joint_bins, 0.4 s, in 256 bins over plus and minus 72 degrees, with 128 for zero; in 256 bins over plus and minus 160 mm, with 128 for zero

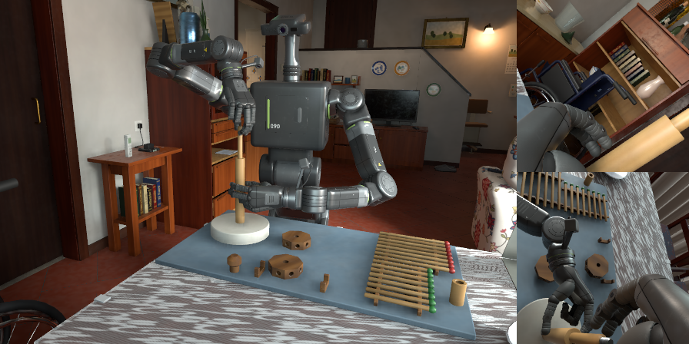R joints 124 33 -99 103 109 -72 20, 424 -63 338, -17 -20 -96, 63 73 -26, 20, tips 15 29 124, 24 64 125, 6 64 125, -10 41 65, -21 39 59. L joints 33 22 -42 88 119 -48 10, 426 -60 168, -53 -85 0, -85 53 0, 42, tips 15 -18 124, 23 -75 125, 6 -75 125, -10 -40 66, -22 -40 59. Torso joints 271. Base. Camera 1423 279 476, -93 -27 -24, -28 96 1

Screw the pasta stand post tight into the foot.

112 121 144 110 148 108 36 53 128 128 128 128 128 128 128 128 128 128 128 128 128 128 128 128 128 128 128 128 128 128 110 128 128 128 128 128 128 128 128 128 128 128 128 128 128 128 128 128 128 128
